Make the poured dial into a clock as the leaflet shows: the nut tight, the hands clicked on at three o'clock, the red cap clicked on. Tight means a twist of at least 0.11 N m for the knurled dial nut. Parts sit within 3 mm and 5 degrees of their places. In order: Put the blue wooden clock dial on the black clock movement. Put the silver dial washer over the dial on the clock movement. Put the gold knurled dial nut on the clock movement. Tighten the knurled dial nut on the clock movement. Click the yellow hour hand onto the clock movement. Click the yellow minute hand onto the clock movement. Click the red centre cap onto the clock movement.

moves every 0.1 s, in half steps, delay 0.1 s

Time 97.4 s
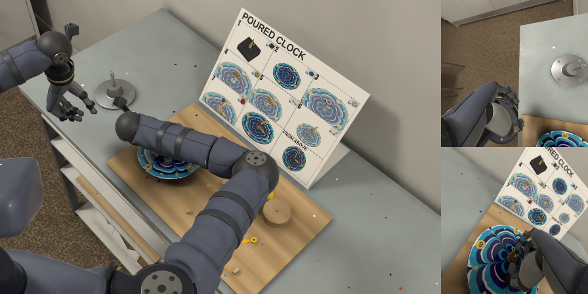C553 R484766442503600502583497556018t517524606i517570608m507544574r490541565l478539559e530705385 L430740450557582492581442489032t515477624i524430625m506430625r490459566l478461560e361695401

R500448500e502472502
R500464498e500478502
Re498488502
R502500500
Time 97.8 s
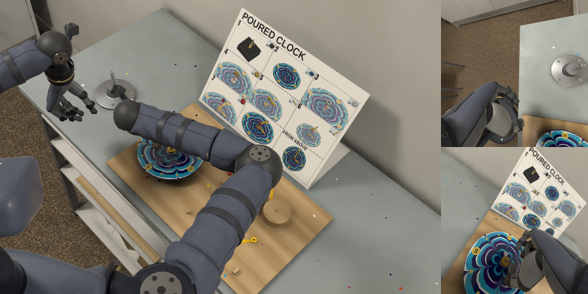C553 R484756442503600502583496556018t517524606i517570608m507544574r490540566l479539559e531700385 L430740450557582492581442489032t515477624i524430625m506430625r490459566l478461560e361695401

hold
R500498500500502500500
hold
R503500496500498500500t500502500i500499500
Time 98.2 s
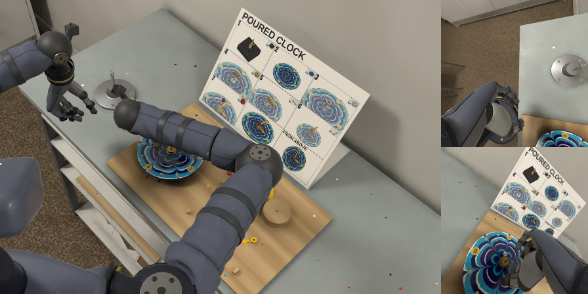C553 R485756442503600502583497555018t517524606i517570608m507544574r490540566l479539559e531699385 L430740450557582492581442489032t515477624i524430625m506430625r490459566l478461560e361695401

R518500482500492500500t500506498i500495498m500500499r500500499l500500499
R533500463500484500500t500503500i500499500m499500500r500500501l500500501
R551500445500478500500t501505498i501495498m500500499r500500499l500500499
R567500427500470500500t500498501i500500501m500500501r500500501l500500501
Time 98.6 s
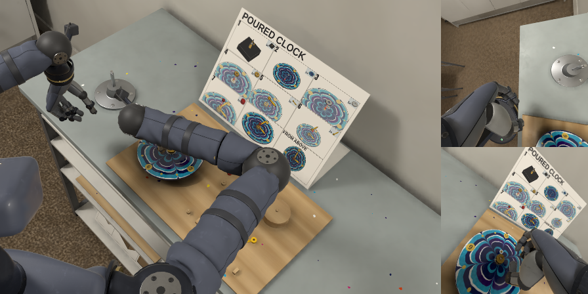C553 R488756438503600502580496560012t517528606i517567607m506544574r490540565l479539559e536699382 L430740450557582492581442489032t515477624i524430625m506430625r490459566l478461560e361695401

R579500411500464500500t500501500i500498500m500500501r500500499l501500500
R588500402498460500500t500498501i500501501r500500501l500500501
R592500399498458500500t500500501e600484340
R592500399500458500500i500501501e584482315
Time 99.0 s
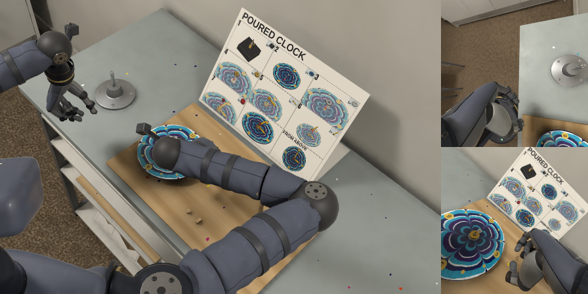C553 R504756420502600503562496578011t517528606i518565607m506543574r490540565l479539560e558698360 L430740450557582492581442489032t515477624i524430625m506430625r490459566l478461560e361695401

R589500397500460500500
R590500399500460500500
R590502401500460500500
R581510411500464500500
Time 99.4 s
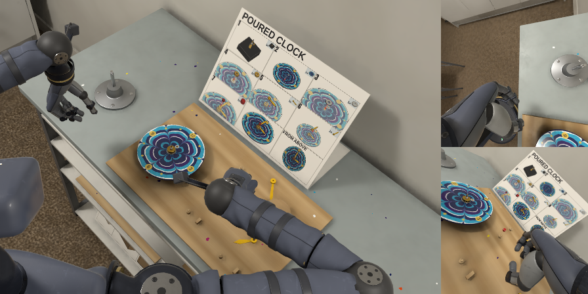C553 R524756398501600504535496594012t517528607i518566608m506544574r490540566l478539560e571695317 L430740450557582492581442489032t515477624i524430625m506430625r490459566l478461560e361695401

R562524431500472500500
R541536458500482500500
R520542483e493500479
R505538495498498500500e501508506
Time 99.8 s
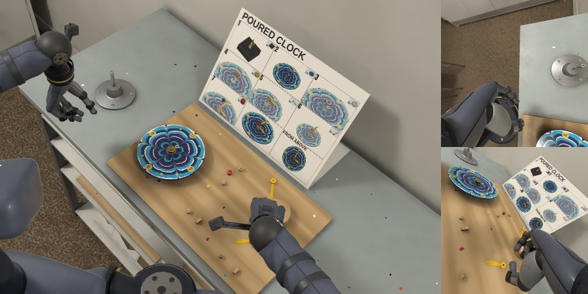C553 R537761383501600504514496599012t517528607i518566608m506544574r490540566l478539560e567691287 L430739449557582492581442489032t515477624i524430625m506430625r490459566l478461560e361695401

R500522500
hold
hold
hold
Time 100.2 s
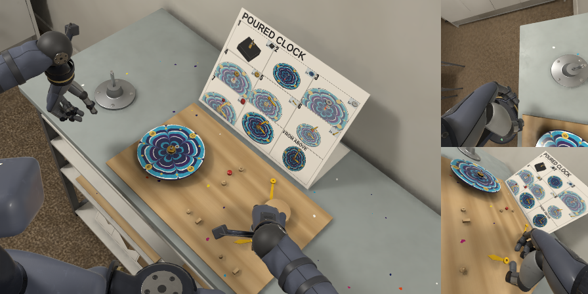C553 R538766383500600503513497599012t517528607i518566608m506544574r490540566l478539560e567692288 L430740450557582492581442489032t515477624i524430625m506430625r490459566l478461560e361695401

R500510500
R500524498
R499532496
R499532496
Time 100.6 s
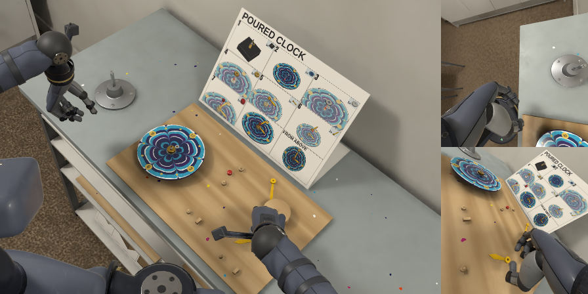C553 R538768382501600503513497599012t517528607i518566608m506544574r490540566l478539560e567692289 L430740450557582492581442489032t515477624i524430625m506430625r490459566l478461560e361695401

R500530498
R500524500
R500512500
R500504500
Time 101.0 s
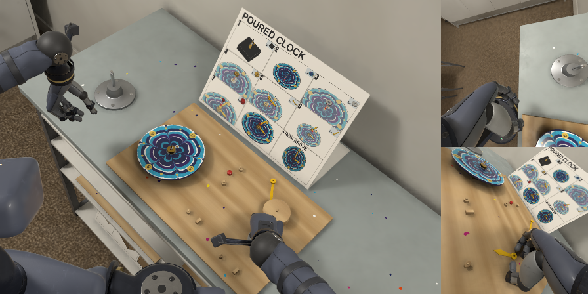C553 R538775382500600503514497599012t517528607i518566608m506544574r490540566l478539560e568693291 L430740450557582492581442489032t515477624i524430625m506430625r490459566l478461560e361695401

hold
hold
Rt500504500i500496500
Rt500505500i500495500
Ri500495500
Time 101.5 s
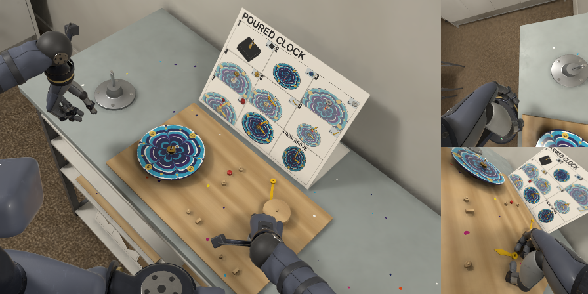C553 R538775382501600503514497599011t517529607i518565608m506544574r490540566l478539560e568693292 L430740450557582492581442489032t515477624i524430625m506430625r490459566l478461560e361695401

Ri501495500
R500500500i501495500
Rt501502500i501495500
Rt501499499i500499499l501500499
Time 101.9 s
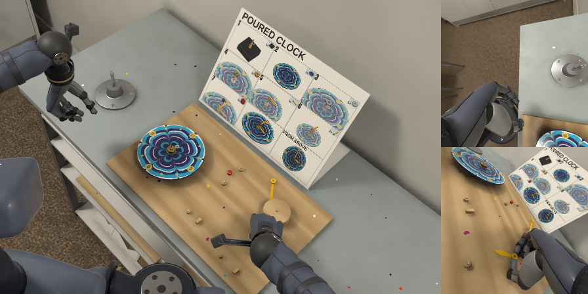C553 R538775382501600503514497599004t517533607i519559608m506544574r490540566l478539560e568693292 L430740450557582492581442489032t515477624i524430625m506430625r490459566l478461560e361695401

Rt501502498i500497498m500500497r500500497l501500497
Ri500497497
Rt500505498i501495498m500500497r500500497l501500497
Rm500500497r500500497l501500497
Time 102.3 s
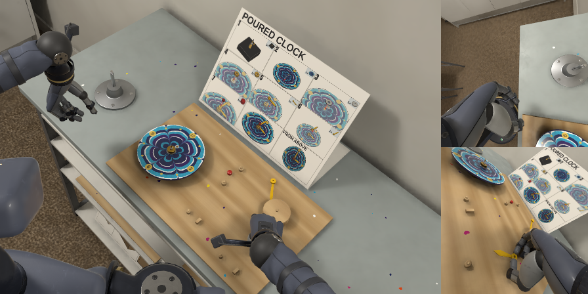C553 R538775382501600503514497599003t518533606i518558607m506544572r490540564l479539558e568693292 L430740450557582492581442489032t515477624i524430625m506430625r490459566l478461560e361695401

Rm500500497r500500497
Rm500500497r500500497l500500498
Rm500500497r500500497l500500498
hold
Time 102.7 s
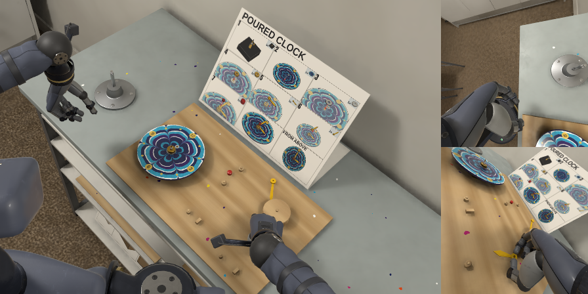C553 R538775382501600503514497599003t518533606i519558608m506544568r490540560l479539555e568693292 L430740450557582492581442489032t515477624i524430625m506430625r490459566l478461560e361695401

Rm500500497r500501498l500501498
R500496500
R500490500
R500486500m500501498r500501499l500501499
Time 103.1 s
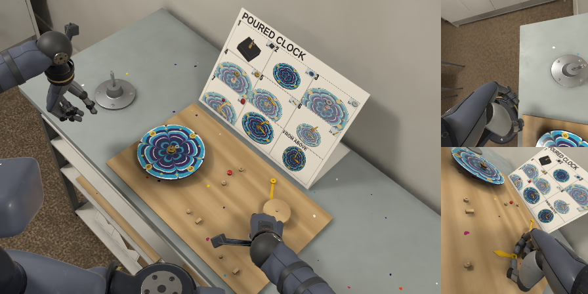C553 R538775382500600503514497599003t518534606i519559608m506544565r490541558l479540552e568693291 L430740450557582492581442489032t515477624i524430625m506430625r490459566l478461560e361695401

R500480500
R500466500
R498452500r499501499l500501499
R493438505500494500500
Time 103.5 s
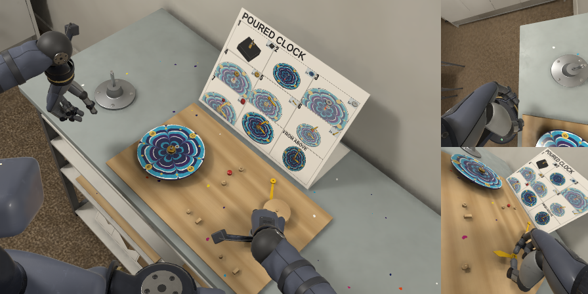C553 R538769382501600503514497599003t518534606i519559608m506545563r490542557l478541551e568692289 L430740450557582492581442489032t515477624i524430625m506430625r490459566l478461560e361695401

R486432514500484500500e496496488
R470448534500464500500e507502519
R454470552500446500500e516504556
R444488566500434500500e521508584
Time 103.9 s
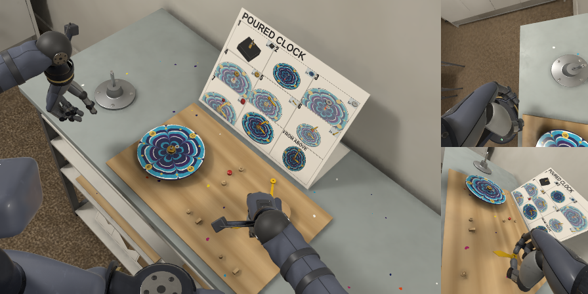C553 R533757387500600503495497600003t518534606i519559608m506545563r490542556l478542551e567691288 L430739449557582492581442489032t515477624i524430625m506430625r490459566l478461560e361695401

R439498571500428500500
R435500573500424500500
R435500571500424500500
R435500571502424502500
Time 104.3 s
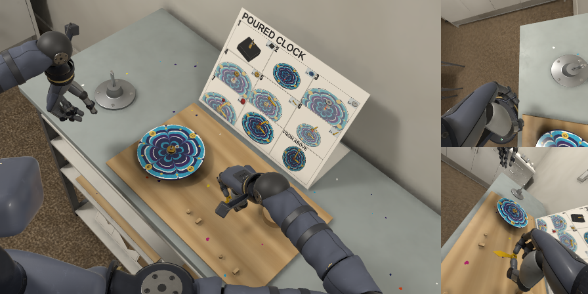C553 R520756402499600502444498583003t518534606i519559608m506545563r490542556l478542551e571693310 L430740450557582492581442489032t515477624i524430625m506430625r490459566l478461560e361695401

R435498571502424502500
R435500571500424500500
R435500571500424500500
R435500571502424500500
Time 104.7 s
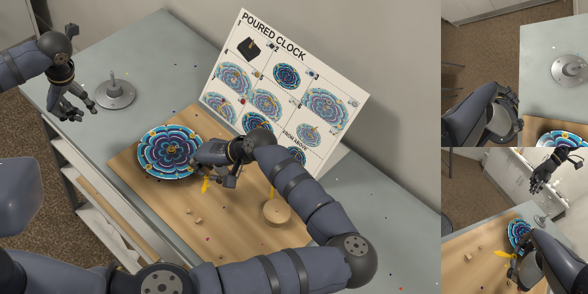C553 R506756417497600500408497540003t518534606i519559608m506545563r490542556l478542551e568698338 L430740450557582492581443489032t515477624i524430625m506430625r490459566l478461560e361695401

R435498571502424500500e427516633
R435498571502426500500e410510631
R437500571502426500500e392508627
R444502564500434500500e385506610
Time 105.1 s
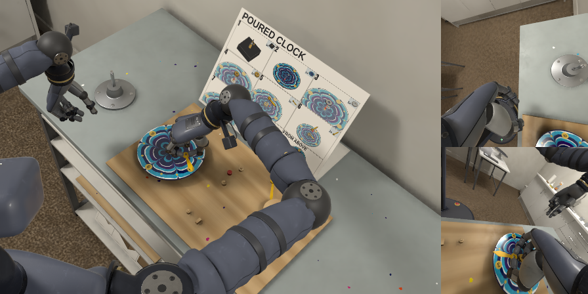C553 R492756433496600499401496485003t518534606i519559608m506545563r490542556l478542551e553701366 L430740450557582492581443489032t515477624i524430625m506430625r490459566l478461560e361695401

R453504553500446498500
R470510532502466498500
R488516514502484500500
R501514504
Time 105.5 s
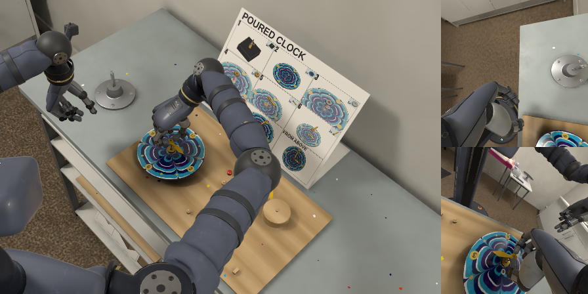C553 R483758442497600498412496452003t518534606i519559608m506545563r490542556l478542551e531703385 L430740450557582492581442489032t515477624i524430625m506430625r490459566l478461560e361695401

hold
R500500500502500498500
hold
R500500500500500500500
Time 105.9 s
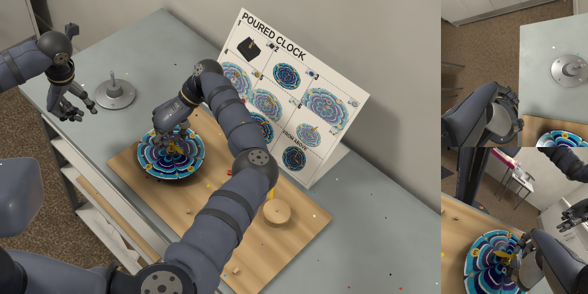C553 R483759442497600499413497451003t518534606i519559608m506545563r490542556l478542551e529704386 L430740450557582492581442489032t515477624i524430625m506430625r490459566l478461560e361695401

hold
R500500500
hold
R500500500500504500500
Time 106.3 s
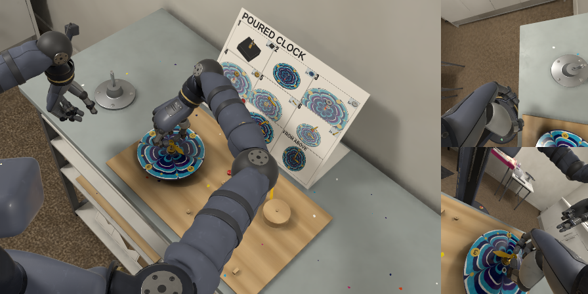C553 R483759443497600498413496451003t518534606i519559608m506545563r490542556l478542551e529704386 L430740450557582492581442489032t515477624i524430625m506430625r490459566l478461560e361695401

R502504500500506500500
R502508500
R500512500
R500514500
